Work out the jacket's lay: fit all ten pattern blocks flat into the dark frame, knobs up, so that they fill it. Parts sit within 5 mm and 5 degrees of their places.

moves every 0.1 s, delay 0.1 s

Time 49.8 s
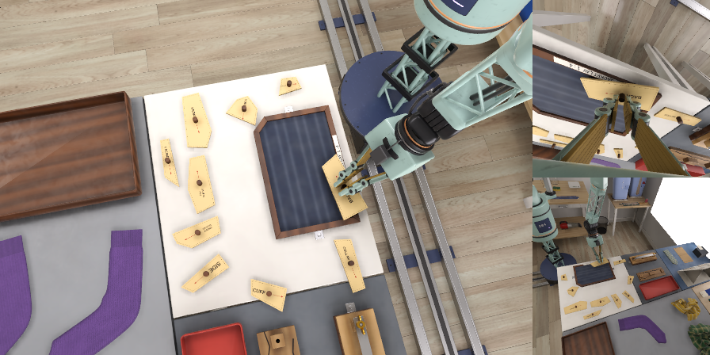C574 R557742312458589480544500410012e586551314

R490498497501514500500
R489500497500514500500
R491503497500512501500
R493504498500509501500
R496502499500506501500
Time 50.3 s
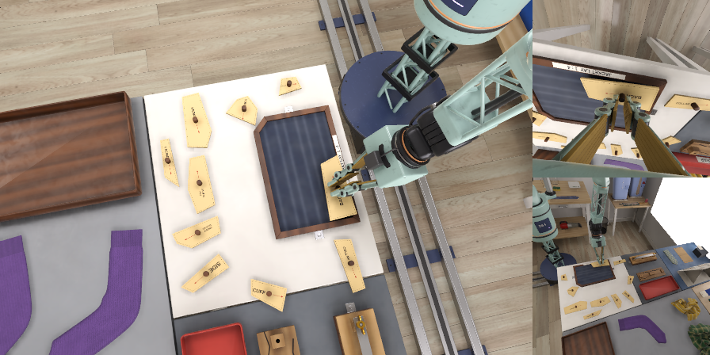C574 R553742310455589490522500403012e588548314

R498501500
R500500500500501500500
hold
hold
hold
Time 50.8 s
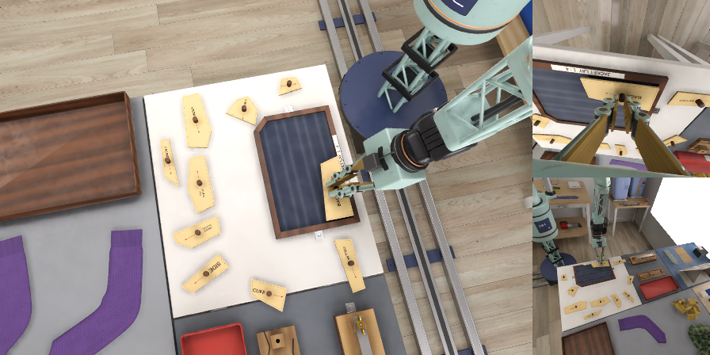C574 R552742310455589492518500402012e589549313

R499503500
R499507500
R500508500499500500500
R501507500
R502505499
R503504498
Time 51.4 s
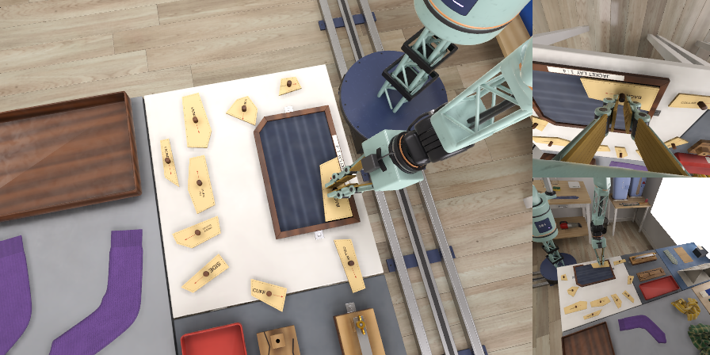C574 R552745310455589491518499402012e588552312

R503502498
R502501499
hold
hold
R500500500500500500500
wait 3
